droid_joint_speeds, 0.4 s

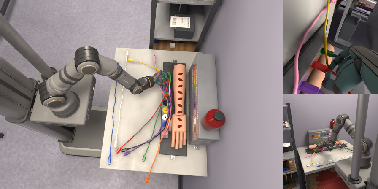R joints -25 43 -10 112 -22 -49 -52, 589 185 886, 88 -11 -46, 16 98 9, 0, tips 14 30 90, 15 48 91, 6 36 58. Torso joints 552. Base. Camera 485 -286 1901, -3 35 -94, 100 8 -1

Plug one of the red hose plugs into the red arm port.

[0.00, 0.00, 0.00, 0.00, 0.00, 0.00, 0.00, 0.91, 0.001, -0.003, -0.001, 0.000, 0.003, -0.001, 0.000, 0.003, 0.007, 0.000, 0.000, 0.000, 0.000]
